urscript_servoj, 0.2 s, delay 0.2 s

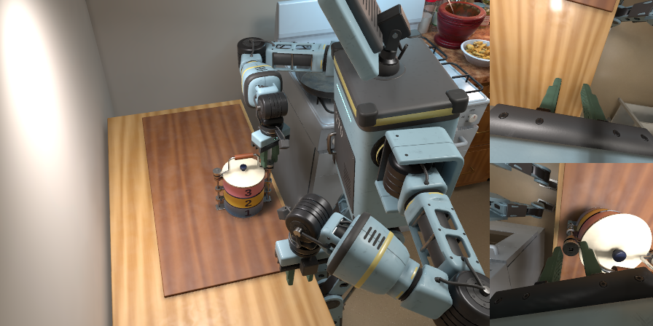R joints 95 20 -87 123 88 -93 -21, 296 -31 193, 0 1 -100, 84 54 1, 31. L joints 95 93 -73 131 99 -100 -42, 274 422 261, -1 0 -100, -99 -17 1, 35. Torso joints 511. Base. Camera 427 924 1097, -4 -72 -69, -100 5 0
servoj([1.6655, 0.3510, -1.5193, 2.1409, 1.5336, -1.6206, -0.3578]) # right
rq_move(183) # right
servoj([1.6587, 1.6277, -1.2702, 2.2826, 1.7304, -1.7484, -0.7351]) # left
rq_move(175) # left
set_torso([0.511])
set_base([0.000, 0.000, 0.0000])

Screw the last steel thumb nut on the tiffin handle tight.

servoj([1.6755, 0.3507, -1.5295, 2.1398, 1.5384, -1.6102, -1.2806]) # right
servoj([1.6578, 1.6275, -1.2711, 2.2821, 1.7297, -1.7478, -0.7354]) # left
